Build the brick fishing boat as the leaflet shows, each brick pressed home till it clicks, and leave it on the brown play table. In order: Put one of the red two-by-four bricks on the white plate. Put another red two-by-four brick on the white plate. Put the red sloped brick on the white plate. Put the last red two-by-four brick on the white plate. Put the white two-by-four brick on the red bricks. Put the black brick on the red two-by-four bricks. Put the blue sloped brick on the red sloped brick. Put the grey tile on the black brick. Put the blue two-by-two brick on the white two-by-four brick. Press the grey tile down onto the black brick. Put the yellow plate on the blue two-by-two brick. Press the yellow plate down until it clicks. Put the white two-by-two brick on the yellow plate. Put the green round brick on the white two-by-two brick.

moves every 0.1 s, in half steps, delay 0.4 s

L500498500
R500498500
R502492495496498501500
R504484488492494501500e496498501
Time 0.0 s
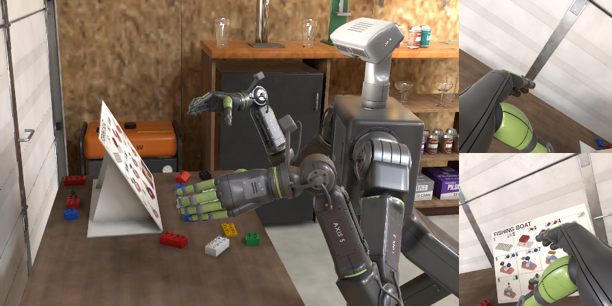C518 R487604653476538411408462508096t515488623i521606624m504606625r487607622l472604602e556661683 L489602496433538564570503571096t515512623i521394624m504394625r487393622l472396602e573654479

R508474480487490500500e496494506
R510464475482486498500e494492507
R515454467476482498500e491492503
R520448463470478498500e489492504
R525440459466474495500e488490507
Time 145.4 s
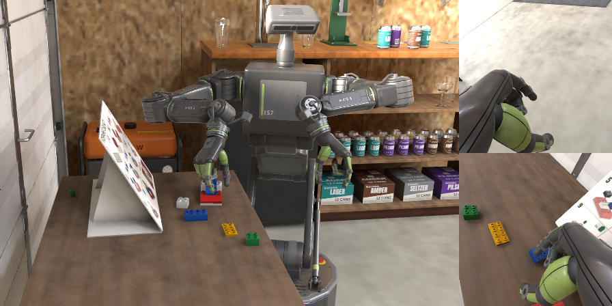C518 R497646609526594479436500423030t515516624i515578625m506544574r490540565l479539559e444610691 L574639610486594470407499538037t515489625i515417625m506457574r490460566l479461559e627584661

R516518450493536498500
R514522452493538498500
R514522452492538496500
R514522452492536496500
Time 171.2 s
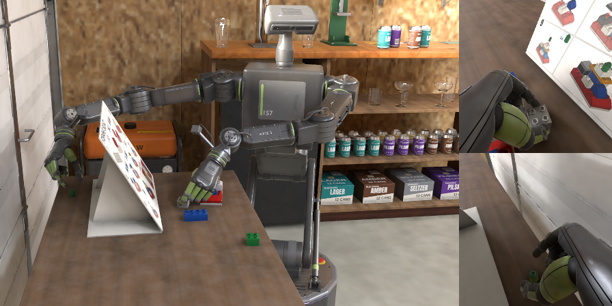C518 R384653634550580467444500417025t515519624i515575625m506543575r490540566l479539560e419611730 L469660621444583504507500600015t515476624i516434625m506457571r490460564l479460557e572613664

L507448506m500500497r500500497l500500498
L522430520500496500500
L540422532500494500500m500500497r500499497l500500498
L553424546500494500500e552458479
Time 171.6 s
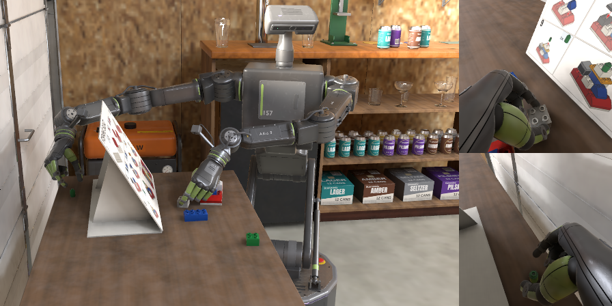C518 R384653634550580467444500417025t515519624i515575625m506543575r490540566l479539560e419611730 L469658621444583504507500600015t515475624i515434625m507456568r490460560l479460554e573612663

L562434554500492500500e557458481
L563452556500492500500m500499498r499499499l500499499
L560470553502494499500
L542496538
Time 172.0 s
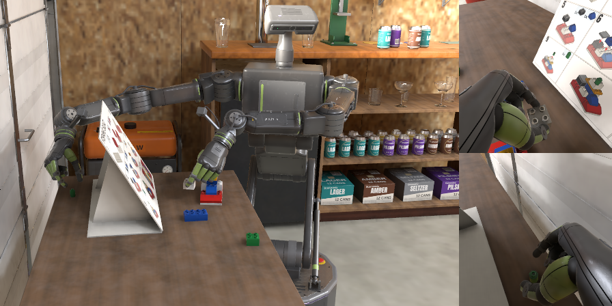C518 R384653634550580467444500417025t515519624i515575625m506543575r490540566l479539560e419611731 L476643626444583502503500600015t515475624i515434625m507456565r490459557l479460552e581605659

L523518521502498499500r500498499
L510520509
hold
hold
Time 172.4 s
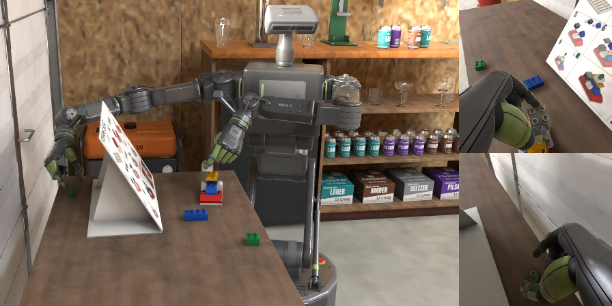C518 R384652634550580467444500417025t515519624i515575625m506543575r490540566l479539560e419611730 L488636636444583499499500600015t515475624i515434625m507455563r490459556l478459551e591601657

hold
R502510506t500505500i500495500 L504500505498500501500t502486497i502514496
R500524506 L505502507496500501500
R500530504t500505500i500495500 L505504509t502487497i502513496
R501528504t500504500i500495500 L505504509498500501500t501487497
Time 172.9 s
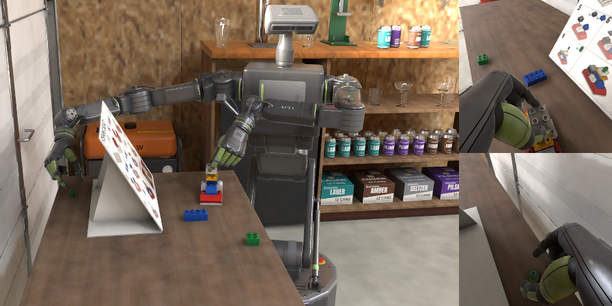C518 R384653634550580467444500417025t515519624i515575625m506543575r490540566l479539560e419611730 L489639637444583499498499600015t515475624i515434625m507455563r490457556l478459551e592603657

R503518503t500503500i500495500 L505506507
Rt500504500i500495500 L504504505i501512497
R503496501t500504500i500495500 L501502504
Rt500504500i500495500
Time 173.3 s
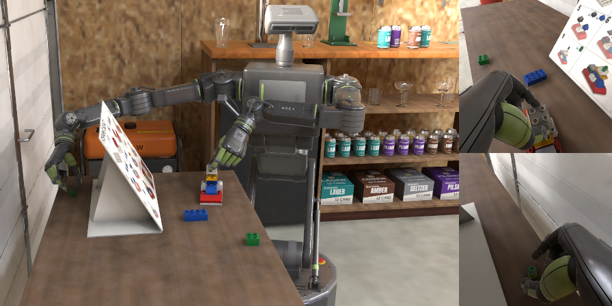C518 R384658635550580467444500417018t515524624i515570625m506543575r490540566l479539560e420613730 L489640638443582498498501600016t516476624i516434625m507455563r490457556l478459551e593604657

Rt499504500i500494500 L500500500
Rt499504500i500494500
Rt500504500i501494500 L503502501
Rt500501500i500497499
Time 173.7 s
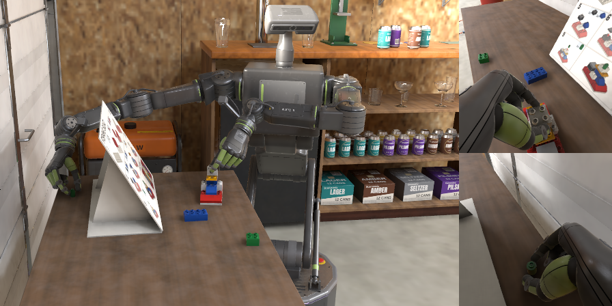C518 R384660635550580467444500417010t515529624i515564626m506543575r490540566l479539560e420614730 L489641639443582498498502600016t516475624i515434625m507455563r490457556l478459551e593604657

Rt501505498i501494497m500500499r500500499l500500499 L503504501
Rt501510497i502490496m500500497r500500497l500500497
Rt501512496i502489496 L503504501
Rm500500497r500500497l501500497
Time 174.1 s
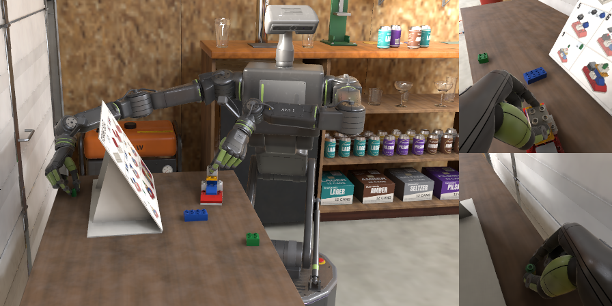C518 R384660635550580467444500417005t515531625i516559626m506543575r490540566l479539560e420614730 L489641639443582498498502600016t516475624i515434625m507455563r490457556l478459551e593605657

Rm500500497r500500497l501501497
Rm500500497r500500497
Rm500500497r500500497l500500498 Lt500488498
Rm500500497r500500497l500500498
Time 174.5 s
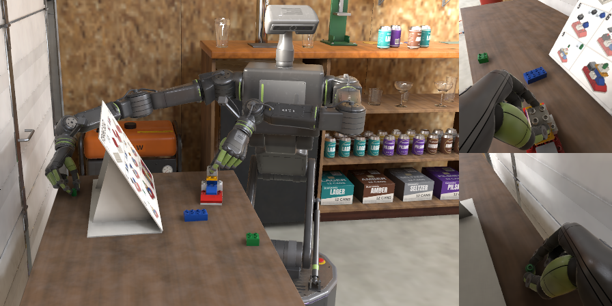C518 R384660635550580467444500417004t515532624i516558625m506544572r490540564l479539557e420614730 L489641639443582498498502600016t516475624i515434625m507455563r490457556l478459551e593605657

R503496501
R504494500m500500497r500501497l500501498
L501504502
Rm500500497
Rr499501499l500501499
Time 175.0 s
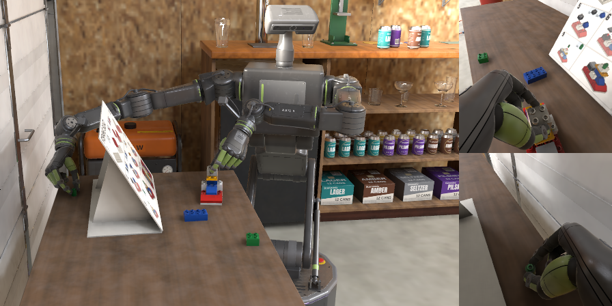C518 R384660635550580467444500417004t515532624i516558625m506544567r490540559l479540553e420614730 L489641639443582498498502600016t516475625i515434625m507455563r490457556l478459551e593605657

hold
Rm500501498r499502499 L501508502t500478493i503522492m500500501r500500501l500500501
L498516501t502465486i506534484m500500502
L496522501t503459482i508539480m500500501
L498524501504500500500e496510501
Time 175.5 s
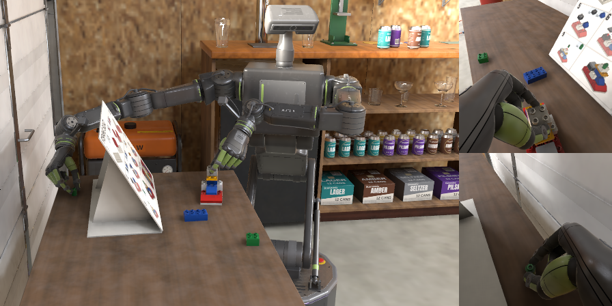C518 R384660635550580467444500417004t515532624i516558625m506544564r490541557l478542551e420614730 L489641639443582498498502600016t516475625i515434625m507455563r490457556l478459551e593605657

L496528501504500500500m500499499r500500499l500500499e494510502
R500500500 L494524502496500500500t504460482e488508502
hold
L498524501501500497500
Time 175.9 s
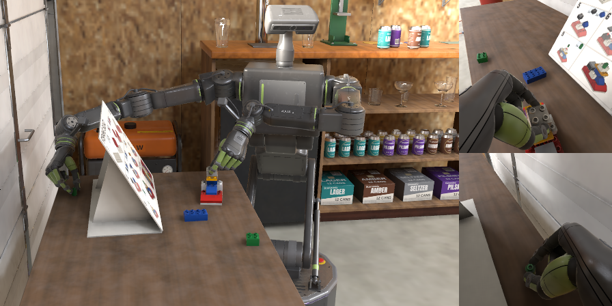C518 R385659635550580467444500417004t515532624i516558625m506545562r490543556l478542551e420614730 L489642639443582497498502600014t516474624i515435625m507456564r490457557l478458552e593606657

L502518499505498496500
L502510499
L503506501
Rt502511497i501490497 L504502500
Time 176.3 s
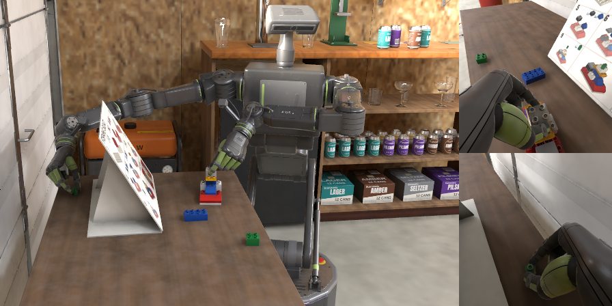C518 R385659635550580467444500417004t515532624i516558625m507545562r490543556l478542551e420614730 L488642639442581496498504600014t518473624i515434625m507455563r490457556l478458551e592606657

L504500500502500499500
hold
hold
R503470501498498501500 L504500500t501478493i503521493
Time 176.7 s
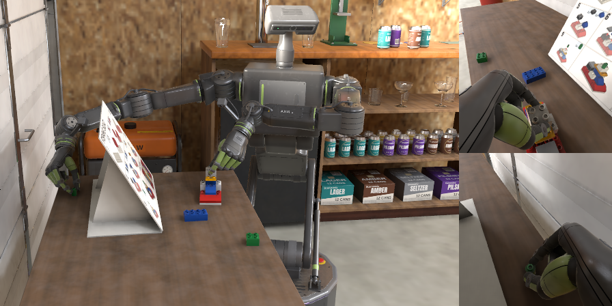C518 R384660635550580467444500417004t515532624i516558625m507545562r490543556l478542551e420614730 L488642639443582497498503600014t517473624i515434625m507455563r490457556l478458551e592605657

R503440501 L504498500t501500500i500501500
R503414503500496500500 Lt500502500i500498500
R504398500500494500500 L504494500t500503500i500496500
R504388500500492500500 L505472502t499510500i500490500m500501503r500501502l500501501
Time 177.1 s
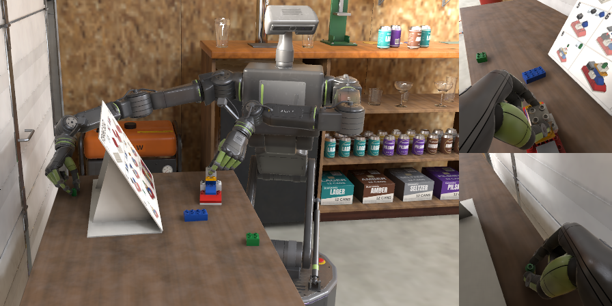C518 R384659635550580467445500417004t516532624i516558625m507545562r490543556l478542551e420613730 L488642639443582497498502600014t517474624i515434625m507455563r490457556l478458551e592605657

R506388498500492500500 L513452500t498517499i500482500m500501506r500503503l501503503
R511388494500492500500e510450462 L548460497t498512500i500488500r500502506l501502505e540478494
R516390490500492500500 L583478493t499505500m500500506r500501504l501501503e579488494
R521388488500492500500 L605494489m500501505l501500502e596494499
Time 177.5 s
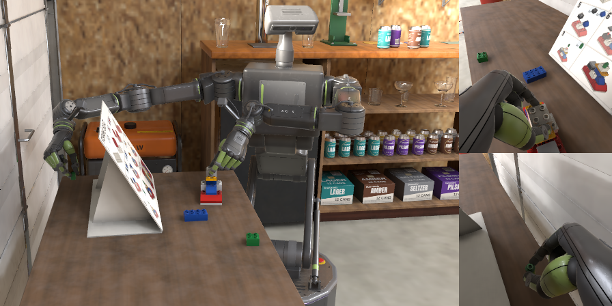C518 R384641634551580468448500415004t516532624i516558625m507545562r490543556l478542551e419606729 L489641639443582497498502600020t517477624i515430625m507455563r490457556l478458551e593604657

R527390488500492500500 L607504488i500501500m500501504r500500502l500500502
R535394491502490499500 L607510488m500500503l500500502
R545398496500490500500 L605508491r500500502
R560408501500488500500 L605508491r500500502l501500502e603504530
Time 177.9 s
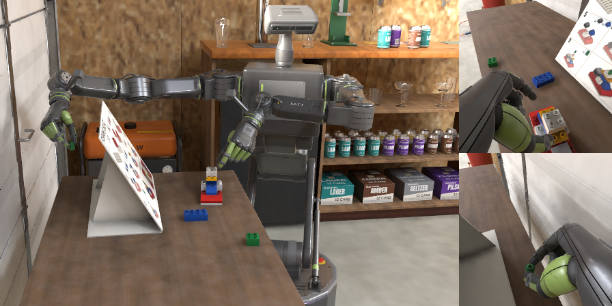C518 R386617633553580471453500412004t516532624i516558625m507545562r490543556l478542551e422595720 L501634637443582497498502600039t515490624i515417625m507456571r490460561l478461555e608601656

R570418510500488500500 L604508492r500500502e599498538
R583434518500488500500 L597506490r500500502l500500502e592500543
R594452525500486500500 L586508492l500500501e580500543
R602472528500486500500 L568504494
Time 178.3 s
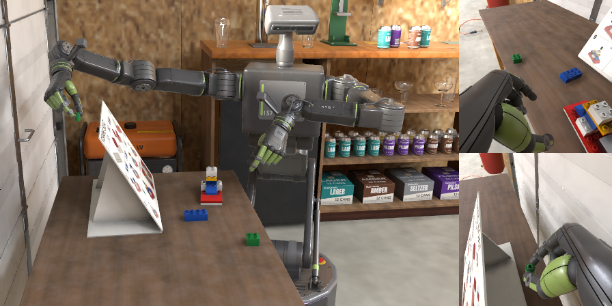C518 R394595630555580476459500409004t516532624i516558625m507545562r490543556l478542551e426583714 L524637635443582497498502600038t515490624i515417625m507456574r490460563l478461557e631603661

R605486530500484500500 L549502495
R606500527499484498500e483524540 L526500497
R606514523499482498500e487522539
R604530517499480498500e490520529 L503498501
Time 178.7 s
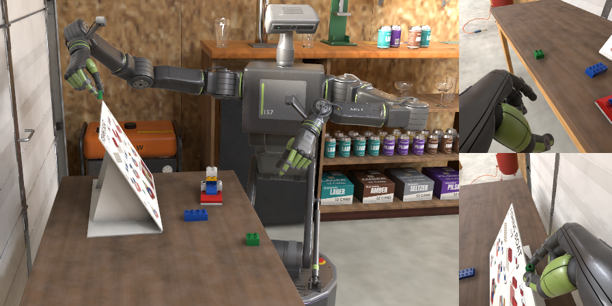C518 R412582635556580481468500405004t516532624i516558625m507545562r490543556l478542551e422587723 L543639633443582497498502600038t515490624i515417625m507456574r490460566l479461559e648603670

R602540511499480498500
R598552506500480500500
R592560502500480500500
R588566495500478500500
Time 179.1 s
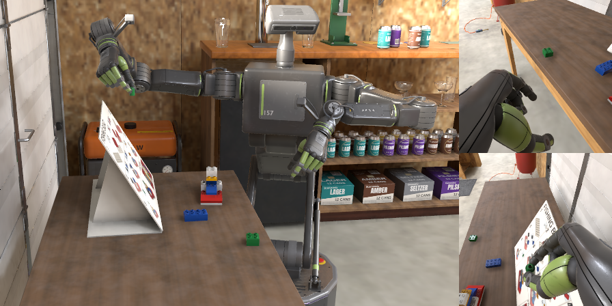C518 R435584640558580488480500402004t516532624i516558625m507545562r490543556l478542551e419591731 L548639632443582497498502600038t515490624i515417625m507456574r490460566l479461559e651603672

R583570493499478498500
R579574490500478500500
R577578489500478500500
R574580488500478500500e506518476
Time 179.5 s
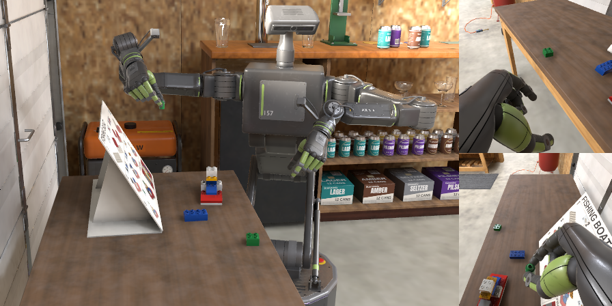C518 R455596642559580497494500400004t516532624i516558625m507545562r490543556l478542551e418596733 L548639632443582497498502600038t515490624i515417625m507456574r490460566l479461559e651603672

R570580487500478500500t500510497i502489496
R564576487500478500500
R555572488500480500500
R536558493500486500500
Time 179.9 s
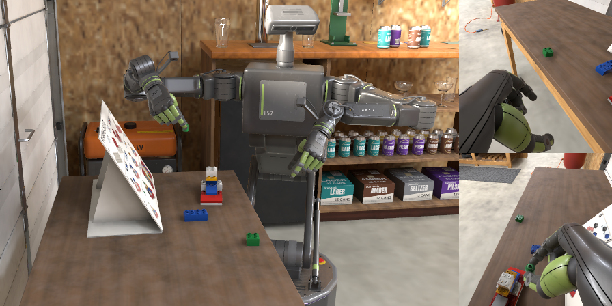C518 R472613640559580507511500401004t516532624i516558625m507545562r490543556l478542551e419601728 L548639632443582497498502600038t515490624i515417625m507456574r490460566l479461559e651603672

R520544497500492500500
R508522499
R503506501
hold
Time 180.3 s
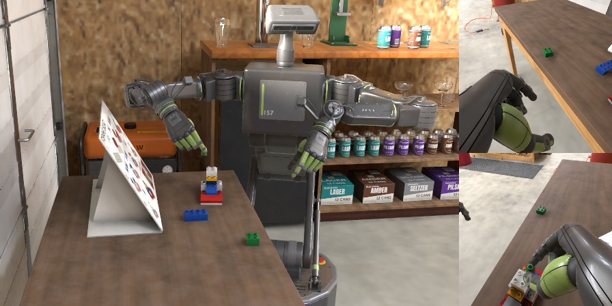C518 R485629637558580516526501404004t515532624i516558625m507545562r490543556l478542551e422606721 L548639632443582497498502600038t515490624i515417625m507456574r490460566l479461559e651603672

hold
hold
hold
R501498502
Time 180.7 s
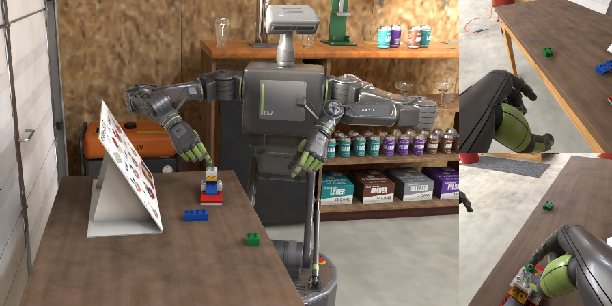C518 R486634637558580517528500404004t515532624i516558625m507545562r490543556l478542551e422607721 L548639632443582497498502600038t515490624i515417625m507456574r490460566l479461559e651603672

hold
R501498502
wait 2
R501500502
R503504501499498498500
R503506501
R502506499
R502504499
R504504500
R503502503
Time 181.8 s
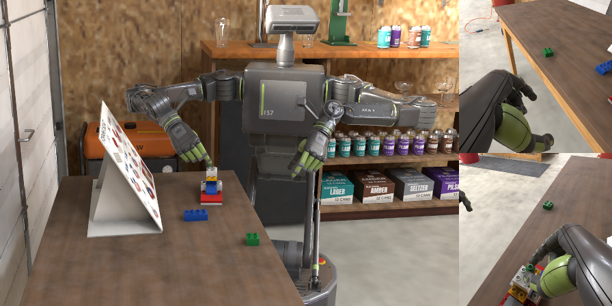C518 R486635637558579518529500404004t515532624i516558625m507545562r490543556l478542551e422608721 L548639632443582497498502600038t515490624i515417625m507456574r490460566l479461559e651603672

R501500504
R499500503
R498500501
R500500500
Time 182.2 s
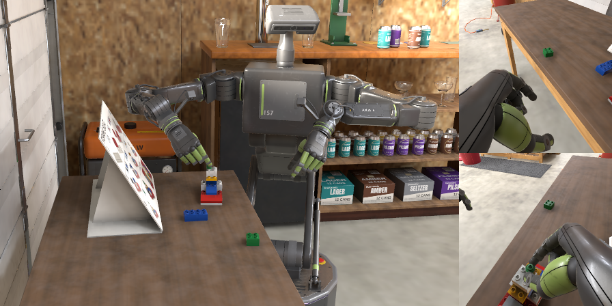C518 R486636637558579518529500404004t515532624i516558625m507545562r490543556l478542551e422608721 L548639632443582497498502600038t515490624i515417625m507456574r490460566l479461559e651603672

R503502501
R503502501
R501504502
hold
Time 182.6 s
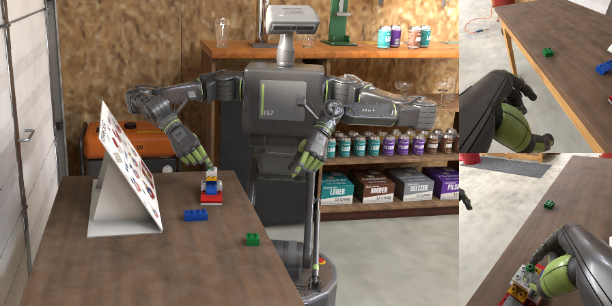C518 R486637637558579518529500404004t515532624i516558625m507545562r490543556l478542551e422609721 L548639632443582497498502600038t515490624i515417625m507456574r490460566l479461559e651603672

hold
hold
R503502501t501513496i502488496
R503504501t501516495i502485494
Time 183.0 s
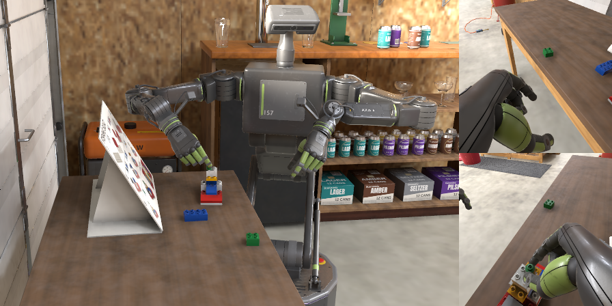C518 R486637637558579518529500404004t515532624i516558625m507545562r490543556l478542551e422609721 L548639632443582497498502600038t515490624i515417625m507456574r490460566l479461559e651603672

R503506501
R503506503
hold
hold
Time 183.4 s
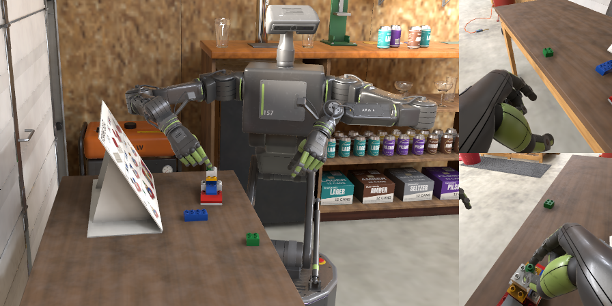C518 R486637636558579518529500404004t516532624i516557625m507545562r490543556l478542551e422609721 L548639632443582497498502600038t515490624i515417625m507456574r490460566l479461559e651603672

R503502501
R501498502
hold
hold
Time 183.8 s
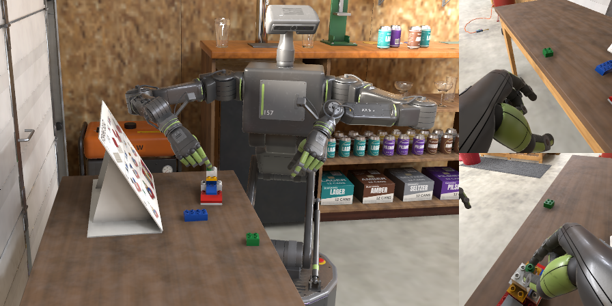C518 R486638637558579517529500404004t516532624i516557625m507545562r490543556l478542551e422609721 L548639632443582497498502600038t515490624i515417625m507456574r490460566l479461559e651603672

hold
R503496501t500509498i501492498
Rt500499500i500499500
R501496502t500498500i500502500
R501492502t500496500i499504500
R501474502t500490500i499512500m500500502r500499502l500499501
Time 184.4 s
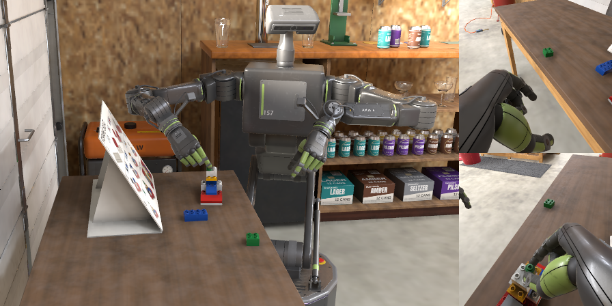C518 R486637637558579518529500404004t516532624i516557625m507545562r490543556l478542551e422609721 L548639632443582497498502600038t515490624i515417625m507456574r490460566l479461559e651603672

R496454500t500482500i499521500m500499507r501497503l500499503
R474442493t500487500i500517500m500499505r500498506l500499503
R452440486m500499508l501498505
R439450484r500500503l500500503e502482493
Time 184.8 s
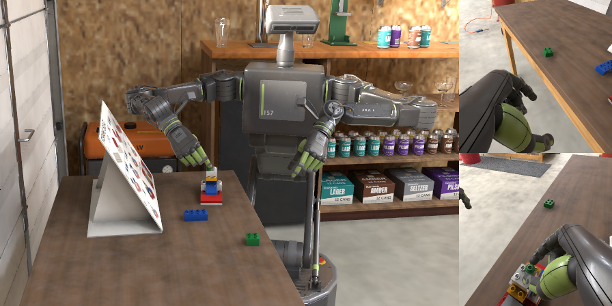C518 R486635637558579518529500404012t515527624i515563625m507545563r490542556l478542551e422608721 L548639632443582497498502600038t515490624i515417625m507456574r490460566l479461559e651603672

R439460484m500500505r500500502l500500503e503484490
R450470486r500500502l500500502e504486488
R464478490r500500502
R482488496r500500502l501500501
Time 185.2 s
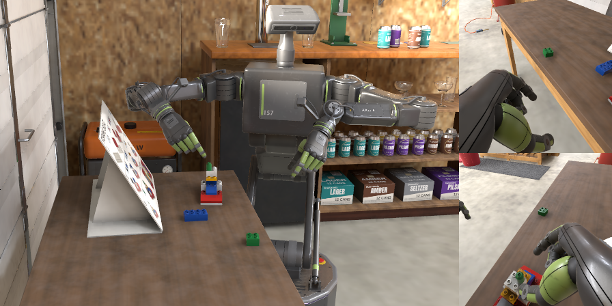C518 R477624634558579518529500404033t515514624i515580626m507543572r490540562l478540556e423605719 L548639632443582497498502600038t515490624i515417625m507456574r490460566l479461559e651603672

Rm500500501r500500502l501500501
hold
R503498501
Rl500499501
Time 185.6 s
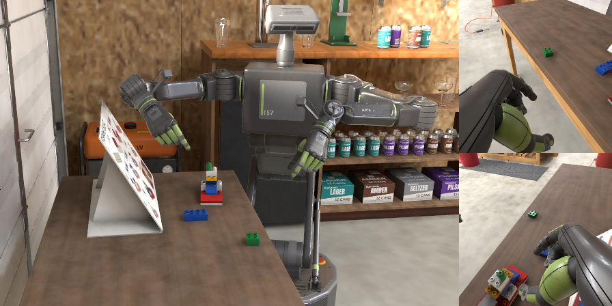C518 R468620631558579518529500404033t515514624i515580626m507544574r490540565l478540558e423603717 L548639632443582497498502600038t515490624i515417625m507456574r490460566l479461559e651603672

hold
hold
R503498501
hold
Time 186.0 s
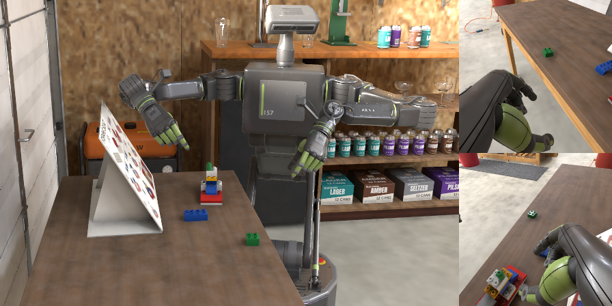C518 R468620631558580518529500404033t515514624i515580626m507544574r490540566l479539559e423603717 L548639632443582497498502600038t515490624i515417625m507456574r490460566l479461559e651603672

hold
hold
hold
hold
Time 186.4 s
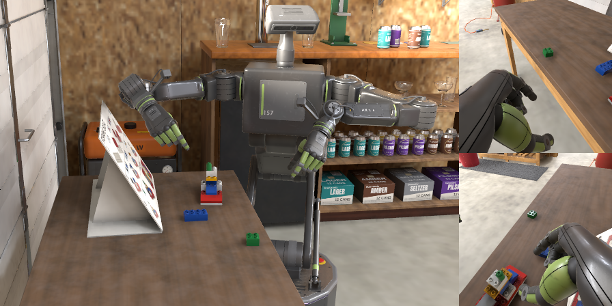C518 R468620631558580518529500404033t515514624i515580626m507544574r490540566l479539560e423603717 L548639632443582497498502600038t515490624i515417625m507456574r490460566l479461559e651603672

done
